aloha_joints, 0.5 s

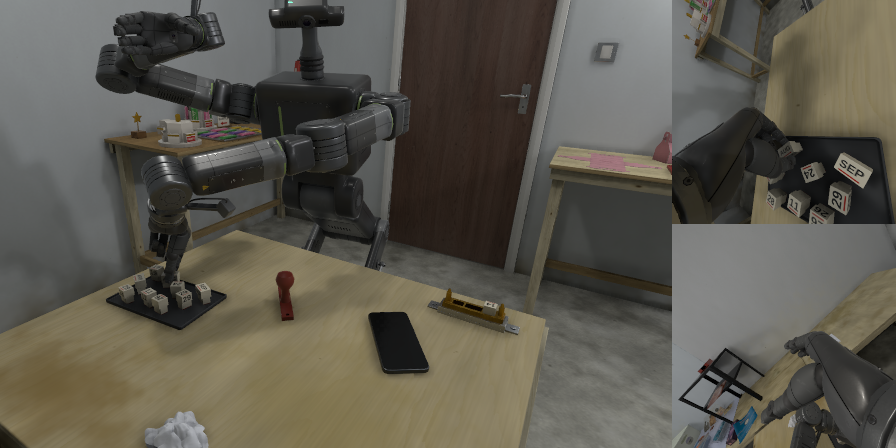R joints 121 47 -71 131 -140 86 -21, 512 -102 486, 72 68 -13, 69 -72 3, 96, tips 15 -12 123, 21 106 124, 4 106 125, -13 107 122, -28 104 102. L joints 96 -6 -97 34 124 -82 -119, 578 -77 35, 24 -12 -96, 86 49 15, 7, tips 15 -31 125, 15 -63 126, 7 -44 74, -10 -40 66, -21 -39 59. Torso joints 167. Camera 1159 486 439, -87 -32 -36, -36 93 3
[1.669, -0.110, -1.699, 0.601, 2.157, -1.435, -2.073, 0.08, 0.015, -0.031, 0.125, 0.015, -0.063, 0.126, 0.007, -0.044, 0.074, -0.010, -0.040, 0.066, -0.021, -0.039, 0.059, 2.116, 0.817, -1.239, 2.282, -2.447, 1.499, -0.367, 1.00, 0.015, -0.012, 0.123, 0.021, 0.106, 0.124, 0.004, 0.106, 0.125, -0.013, 0.107, 0.122, -0.028, 0.104, 0.102, 0.167]

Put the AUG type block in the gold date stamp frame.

[1.669, -0.110, -1.699, 0.600, 2.157, -1.435, -2.074, 0.00, 0.016, -0.045, 0.121, 0.017, -0.050, 0.122, 0.007, -0.044, 0.070, -0.010, -0.040, 0.062, -0.020, -0.039, 0.056, 2.116, 0.817, -1.239, 2.282, -2.447, 1.499, -0.367, 1.00, 0.015, -0.012, 0.123, 0.021, 0.106, 0.124, 0.004, 0.106, 0.125, -0.013, 0.107, 0.122, -0.028, 0.104, 0.102, 0.167]
